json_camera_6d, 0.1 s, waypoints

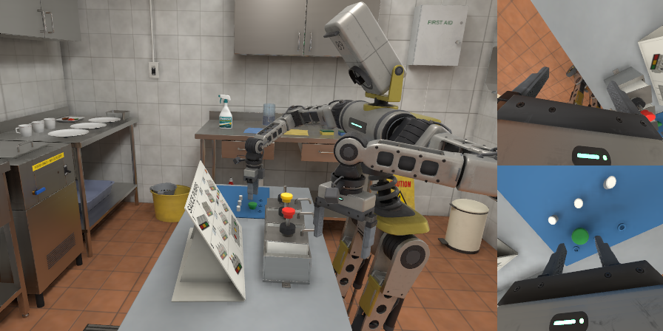R 18 120 1482, -2 96 28, 34 -26 90, 54. L 202 166 775, -3 96 28, -67 -23 70, 110. Base. Camera 607, 2 -96 -29
{"right": {"position": [0.018, 0.120, 1.482], "rotation": [-0.940, -0.118, 0.320, 0.340, -0.259, 0.904], "gripper": 0.054}, "left": {"position": [0.202, 0.166, 0.775], "rotation": [-0.739, 0.171, -0.652, -0.674, -0.229, 0.703], "gripper": 0.110}, "base": [0.000, 0.000, 0.000]}

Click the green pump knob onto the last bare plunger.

{"right": {"position": [0.018, 0.135, 1.486], "rotation": [-0.940, -0.120, 0.319, 0.339, -0.257, 0.905], "gripper": 0.054}, "left": {"position": [0.201, 0.164, 0.776], "rotation": [-0.745, 0.173, -0.644, -0.667, -0.229, 0.709], "gripper": 0.110}, "base": [0.001, 0.000, 0.000]}
